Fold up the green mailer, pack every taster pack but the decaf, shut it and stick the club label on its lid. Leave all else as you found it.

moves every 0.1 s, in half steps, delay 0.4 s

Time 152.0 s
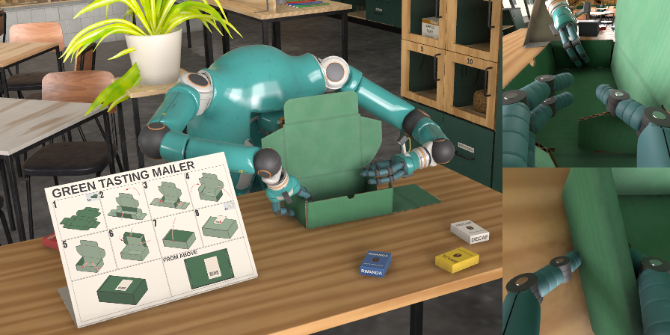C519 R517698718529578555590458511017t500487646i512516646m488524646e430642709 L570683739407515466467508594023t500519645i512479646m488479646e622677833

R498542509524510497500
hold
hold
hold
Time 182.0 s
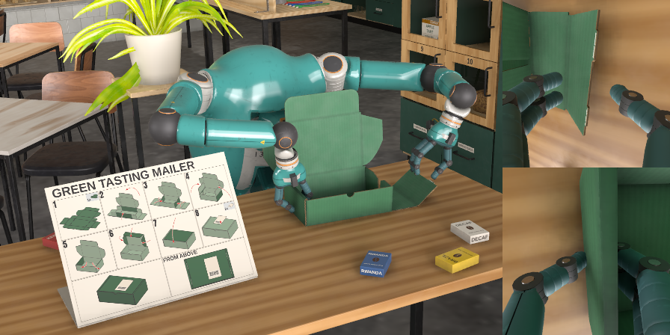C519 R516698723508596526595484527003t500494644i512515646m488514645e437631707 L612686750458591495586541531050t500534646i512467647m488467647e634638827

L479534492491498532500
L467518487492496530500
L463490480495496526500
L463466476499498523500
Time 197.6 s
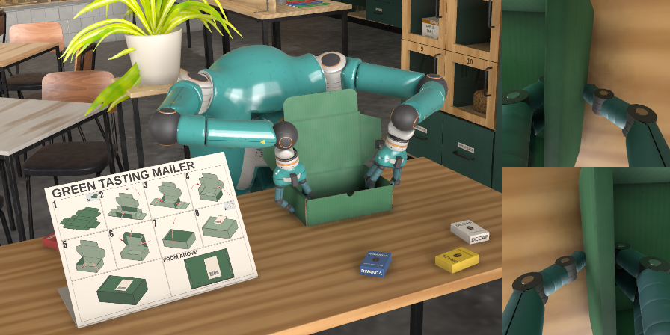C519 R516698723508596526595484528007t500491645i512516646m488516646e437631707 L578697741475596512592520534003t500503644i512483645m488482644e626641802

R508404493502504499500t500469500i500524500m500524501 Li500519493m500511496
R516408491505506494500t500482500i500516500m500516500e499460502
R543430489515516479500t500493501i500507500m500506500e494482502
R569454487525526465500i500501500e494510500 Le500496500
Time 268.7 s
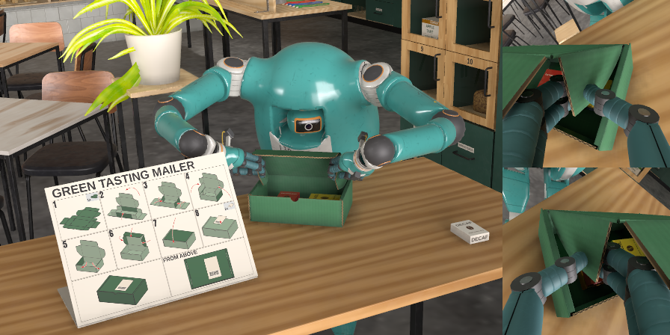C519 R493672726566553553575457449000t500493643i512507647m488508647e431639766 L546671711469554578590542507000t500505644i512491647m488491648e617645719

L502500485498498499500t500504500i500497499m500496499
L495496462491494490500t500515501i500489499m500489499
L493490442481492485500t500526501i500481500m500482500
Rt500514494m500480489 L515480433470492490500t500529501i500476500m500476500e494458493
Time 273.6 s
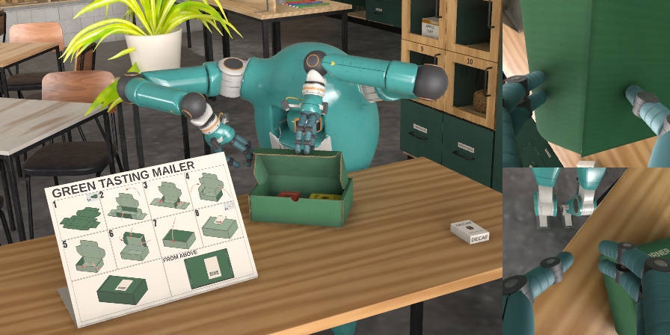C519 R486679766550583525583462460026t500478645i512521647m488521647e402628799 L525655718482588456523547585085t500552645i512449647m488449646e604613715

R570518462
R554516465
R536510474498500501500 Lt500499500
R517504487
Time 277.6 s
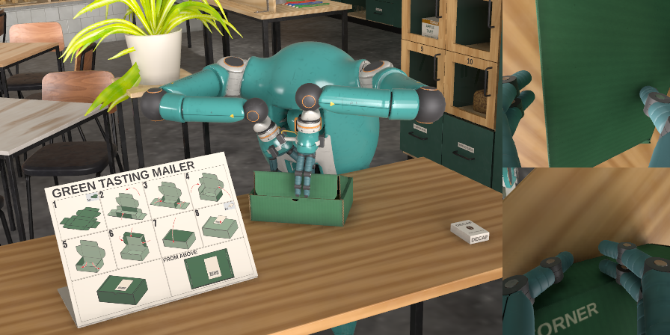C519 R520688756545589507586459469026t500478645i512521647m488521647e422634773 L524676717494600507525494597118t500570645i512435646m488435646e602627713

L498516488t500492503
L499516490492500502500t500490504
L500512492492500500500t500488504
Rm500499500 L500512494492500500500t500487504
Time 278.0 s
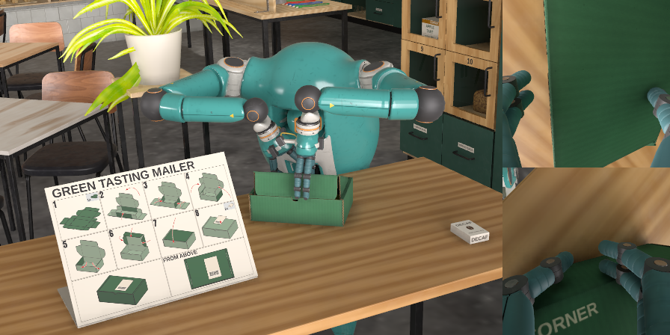C519 R519688756545589507586459469026t500478645i512521647m488521647e422634773 L524678716494600507525495597123t500575643i512435646m488434647e602627712

L498510494492500502500t500488503
L498510494492500502500t500488503
L500510494t500488503
L500508494
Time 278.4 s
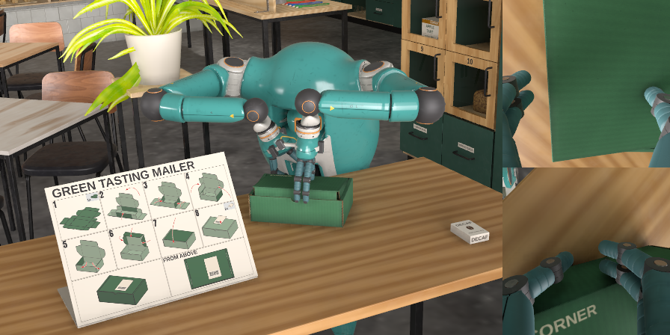C519 R519688756545589507586459469027t500478645i512521647m488521647e422634773 L524680715494600504526497597120t500571644i512435646m488434647e602628712

hold
Lt500489503
hold
hold
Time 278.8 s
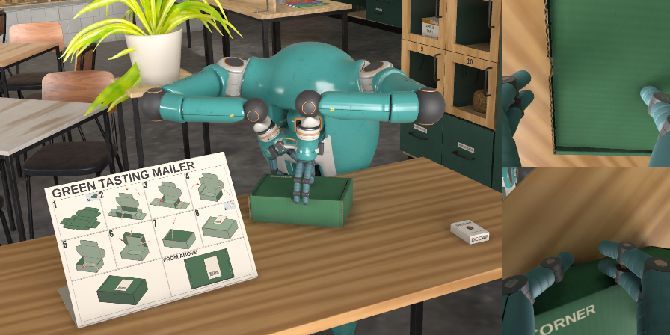C519 R519688756545589507586459469026t500478645i512521647m488521647e422634773 L524680714493600503526499597116t500568645i512435646m488434647e602628713

R489474512t500498500i500503500m500503500 L508470493t500490502i500503500m500502500
R474446525t500490500i500510500m500510500 L522438491492504502500t500487500i500511500m500511500
R456428526496500501500m500510500 L553426495487522506500i500512500m500512500
R440426522490500503500t500493500 L585440497482540510500t500496498i500512500m500512500
R424428512486500502500e441444576 L611454496478554511500t500497499i500512500m500512500
R409434504486500502500 L624464494479562513500t500496500i500513500m500512500
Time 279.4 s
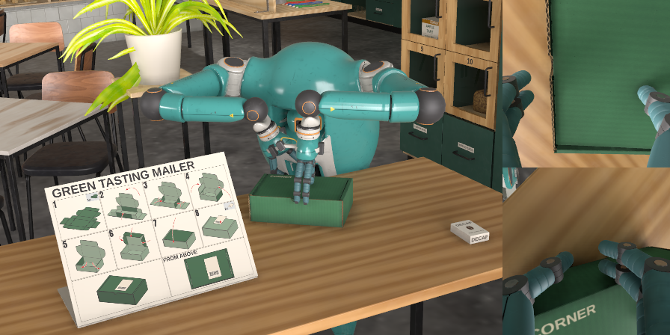C519 R518685757546589507586459469028t500477645i512522647m488522647e419631776 L525676713493600502526500597107t500560647i512436646m488436647e605625713

R396450496487502498500 L624470496479564513500t500494500i500512500m500512500
R388470490489502493500 L620472497479562513500t500492500i500512500m500512500
R380486484492502488500 L608474497480558510500t500492500i500512500m500512500
R377494481493504485500 L593476495482548510500t500492500i500512500m500512500
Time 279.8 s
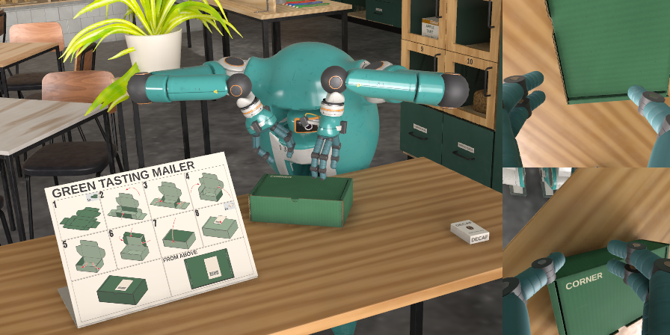C519 R504669761544590500586457472045t500468645i512531647m488531647e407620791 L544664712485599492554515583085t500553646i512452646m488451647e631617726

R374498477492504486500e479488611 L557484495489530505500t500492500i500512500m500512500
R374498477491504484500e490486593 Lt500489500i500512500m500512500
R374498475491504484500e497488572 L503500497t500488500i500511500m500511500
R374500477492502486500e500492548 Lt500488500i500505500m500505500
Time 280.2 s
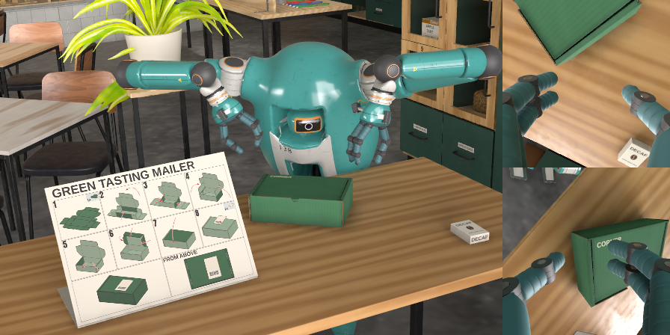C519 R480663758550586492582450474046t500468645i512531647m488531647e396619818 L568658711472595486581532549062t500545646i512466646m488465647e653603757

R375498479492502486500 Lt500488500i500504500m500504500
R377500481493504485500 Lt500494500i500501500m500501500
R377500479492504486500 Lt500495498i500506498m500507498
R376500477491504484500 Lt500497500i500501500m500501500
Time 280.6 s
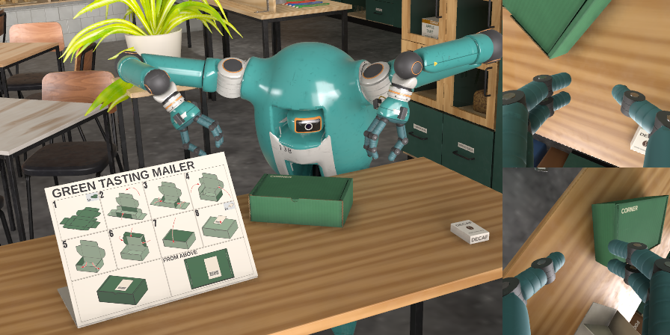C519 R453662753560579485574438474046t500468645i512531647m488531647e395616834 L573657710469594485585534540037t500533646i512479647m488478647e654601761

R376500477491504484500 Lt500495499i500503499m500503499
R379500478492504486500 Lt500488497i500507498m500507498
R390500481494504487500e500530444 Lt500499500i500499500m500499500
R409500483495502489500 Lt500495498i500503499m500503499
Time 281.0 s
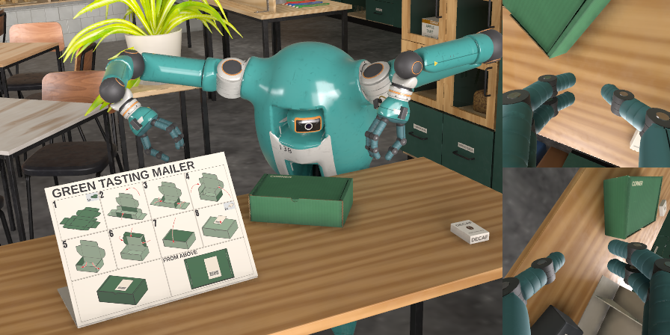C519 R426661749568570479566429477046t500468645i512531647m488531647e395619835 L573657710469594485585534540024t500524645i512483646m488482646e654601761

R447498489 L500500500t500504502i500495502m500495502
R484500494499500498500
hold
hold
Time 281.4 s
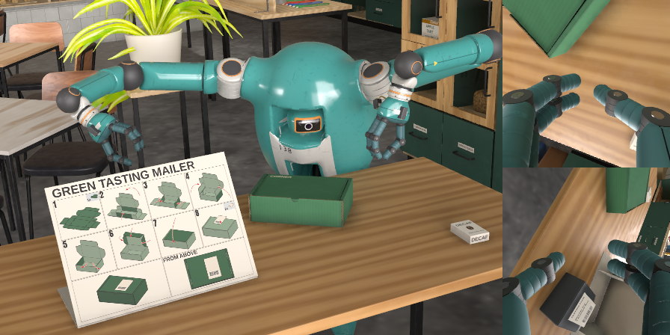C519 R401661745575560473557420479046t500468645i512531647m488531647e395626823 L573657710469594485585534540014t500517644i512486645m488485645e654602761

hold
R500500500
hold
B501497503
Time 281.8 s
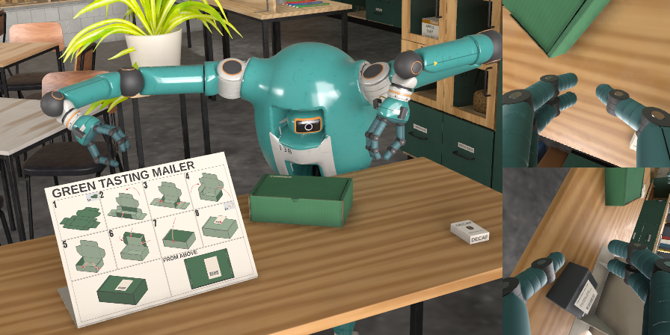C519 R397661744576558472555419480046t500468645i512531647m488531647e395627821 L573657710469594485585534540020t500519645i512482647m488482647e654602761

B501493507
B502490511
B503486513
B504483517
B504480520
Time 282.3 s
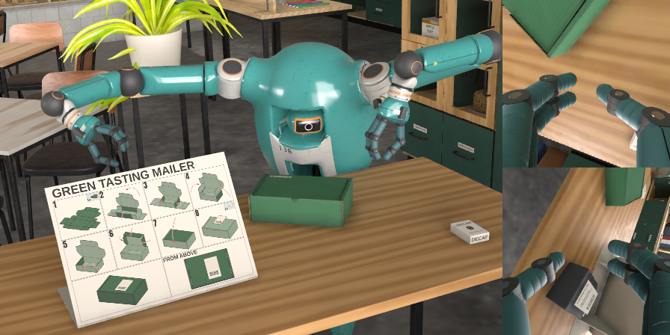C519 R397661743576559473555419480046t500468645i512531647m488531647e394627820 L574657711469594485585534541020t500520645i512482647m488482647e653602762

B505477524
B505474526
B506471529
B507469531
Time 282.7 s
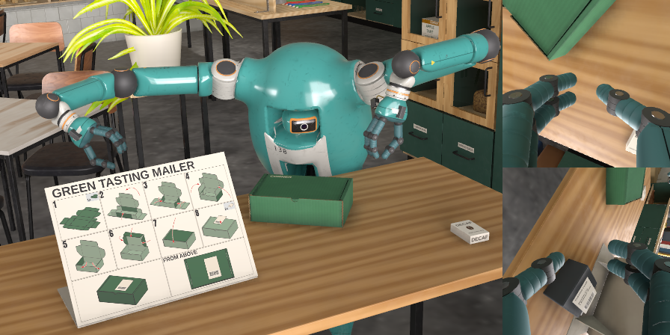C519 R395661738577559476556419483046t500468645i512531647m488531647e388627814 L572657713470594484583534545020t500520645i512482647m488482647e649602769

B508467534
B508465536
B508464537
B508463538
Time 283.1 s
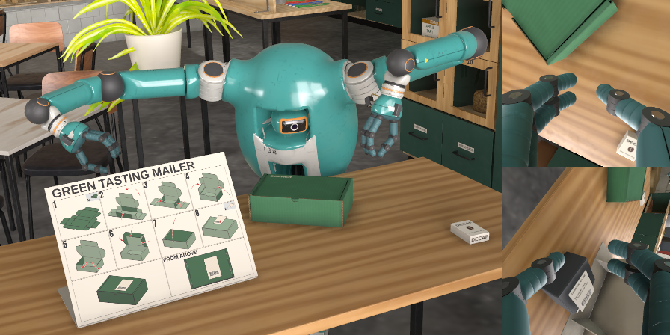C519 R391661729579559483557419488046t500468645i512531647m488531647e378627803 L570657718471594481579534551020t500520645i512482647m488482647e642602780

B509462539
B509461539
B509461539
B509461540
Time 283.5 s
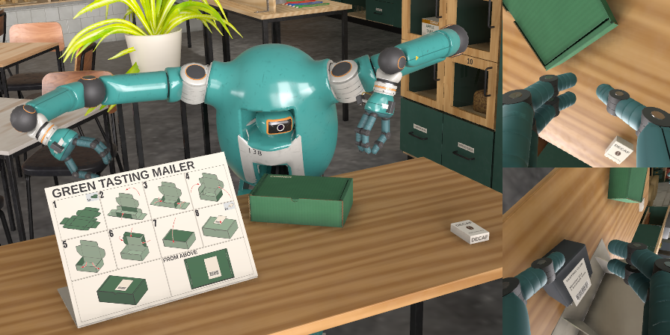C519 R388661715581559491558419494046t500468645i512531647m488531647e366627788 L567657724474594478573534559020t500520645i512482647m488482647e632602794

B509462540
B509462539
B508463537
B508465536
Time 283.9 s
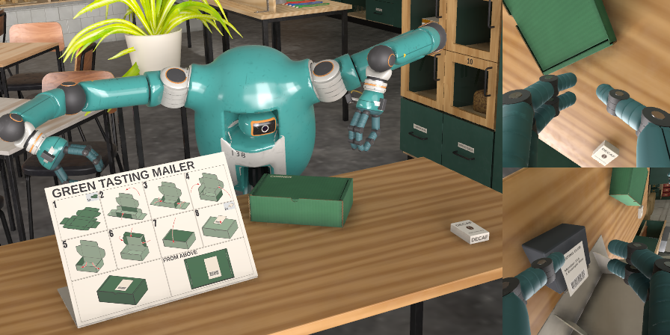C519 R386661700581559501559419501046t500468645i512531647m488531647e356627770 L563657731476594475565534568020t500520645i512482647m488482647e619602808

B507467534
B507469532
B506471530
B506473527
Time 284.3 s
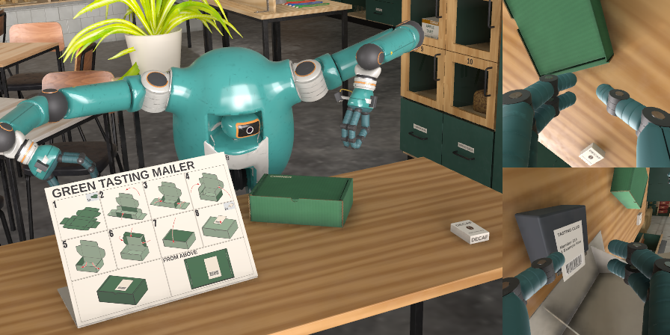C519 R385661686580559510558419507046t500468645i512531647m488531647e348627751 L558657736479594473557534575020t500520645i512482647m488482647e605602819

B505475525
B505479522
B504483518
B503486514
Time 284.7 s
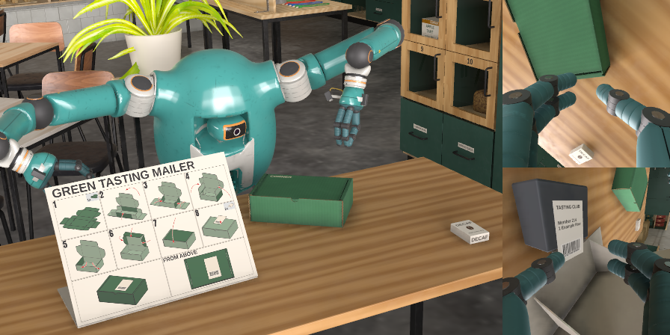C519 R387661674579559518557419513046t500468645i512531647m488531647e343627736 L554657741482594471550534580020t500520645i512482647m488482647e593602827

B502489511
B501492508
B501496504
hold
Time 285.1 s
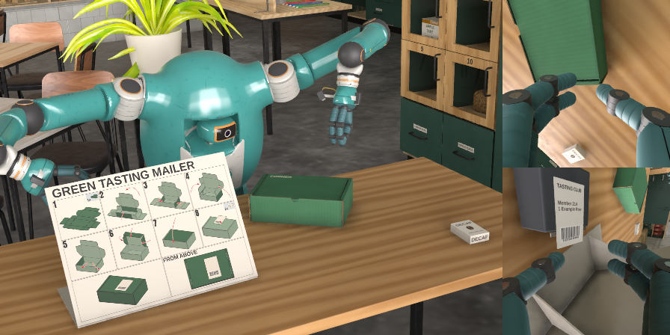C519 R388661666578559523556419516046t500468645i512531647m488531647e341627727 L551657743484594470545534583020t500520645i512482647m488482647e585602831

hold
hold
hold
hold
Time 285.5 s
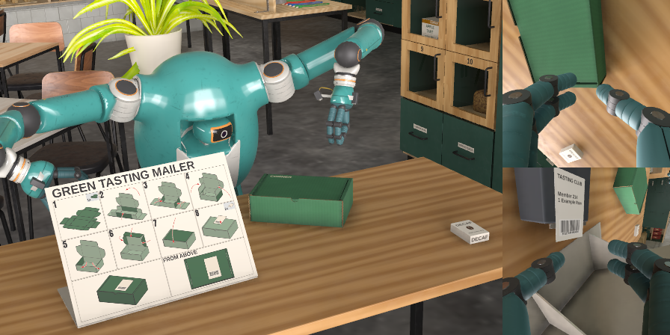C519 R388661664577559524556419518046t500468645i512531647m488531647e341627724 L549657744484594470543534584020t500520645i512482647m488482647e583602832

hold
hold
R509532502
R520562504
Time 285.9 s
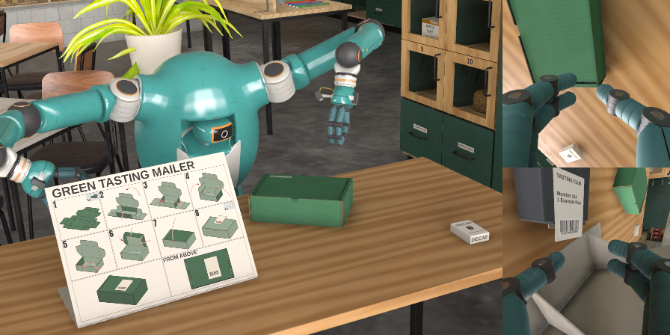C519 R389661664577559524556419518046t500468645i512531647m488531647e341627724 L550657744484594470543534584020t500520645i512482647m488482647e583602832

R523574506
R520566504
R511540503
R504514501
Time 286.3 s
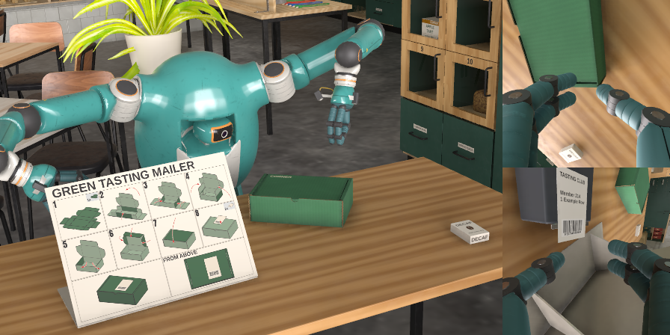C519 R391667664577559524556419517046t500468645i512531647m488531647e340630724 L550657744484594470543534584020t500520645i512482647m488482647e583602832

hold
R500500500
R502502501t500504500i500496500m500496500
R514516506t500505500i500495500m500495500
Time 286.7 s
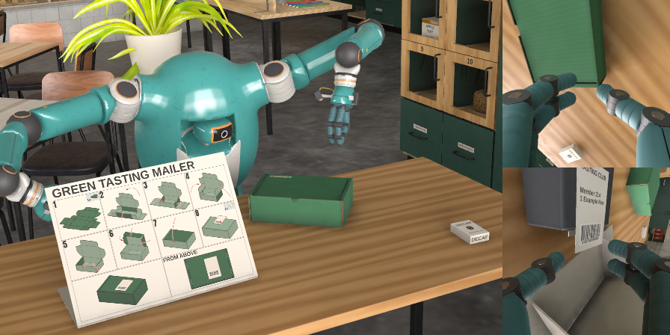C519 R394677665577559524556419518046t500468645i512531647m488531647e340633724 L550657744484594470543534584020t500520645i512482647m488482647e583602832

R526532511t500505500i500495500m500495500
R535532512t500505500i500495500m500495500e499504498
R535524512t500505500i500495500m500495500
R523512508t500505500i500495500m500495500
R509504503t500505500i500495500m500495500
